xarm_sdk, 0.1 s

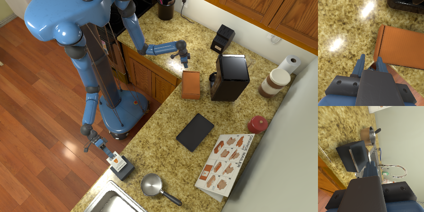R 515 -515 152, 93 -10 -34, 34 -4 94, 0. L 489 395 126, 24 16 -96, 54 -84 0, 36. Base. Camera 916 -580 1458, -25 36 -90, 80 60 2
right.set_servo_cartesian([515.0, -514.6, 151.8, 110.1, -0.1, 83.8])
right.set_gripper_position(2)
left.set_servo_cartesian([488.8, 395.4, 125.8, -180.0, -16.8, 32.9])
left.set_gripper_position(323)
base.move(0.0, 0.0, 0.0)

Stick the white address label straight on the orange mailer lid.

right.set_servo_cartesian([515.0, -514.5, 151.8, 110.1, -0.1, 83.8])
right.set_gripper_position(0)
base.move(0.0, -0.1, 0.0)
